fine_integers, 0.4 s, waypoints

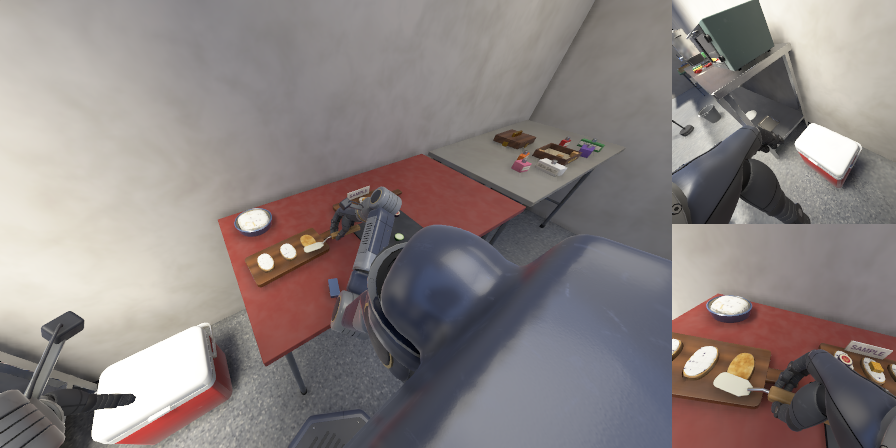R 432 -497 64, 17 37 -91, 88 -48 -3, 15, tips 15 31 125, 23 61 126, 6 61 125, -10 43 56, -22 41 51. L 433 130 173, 18 -21 -96, -73 -68 1, 96, tips 15 12 123, 21 -106 124, 4 -106 125, -13 -107 122, -28 -104 102. Base. Head -51 43. Camera 85 -65 623, 46 -57 -68, -78 -63 0
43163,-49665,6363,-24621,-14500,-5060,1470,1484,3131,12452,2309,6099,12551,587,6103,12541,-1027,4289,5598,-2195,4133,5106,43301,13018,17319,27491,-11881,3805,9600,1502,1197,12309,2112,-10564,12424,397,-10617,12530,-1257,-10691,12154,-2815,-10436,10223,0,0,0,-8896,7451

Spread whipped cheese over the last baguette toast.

45423,-50302,5321,-24262,-14595,-5133,121,1682,5132,11812,2172,5156,12245,580,5116,12065,-968,4161,5605,-2121,4050,5192,43304,13027,17317,27485,-11873,3815,9600,1501,1195,12310,2112,-10562,12425,397,-10616,12531,-1257,-10692,12153,-2816,-10436,10223,-12,-15,0,-8889,7451
